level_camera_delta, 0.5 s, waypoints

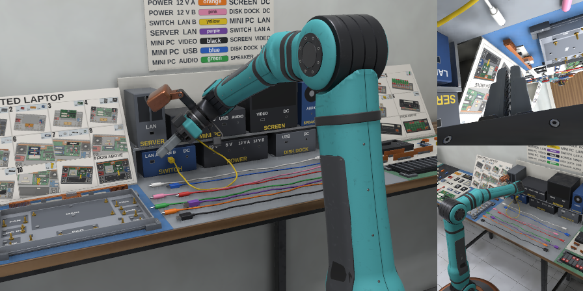R -169 315 1206, -76 63 -18, 23 1 -97, 4. Camera 415, -1 24 97, 100 4 0

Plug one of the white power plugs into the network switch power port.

R498555505500494500519
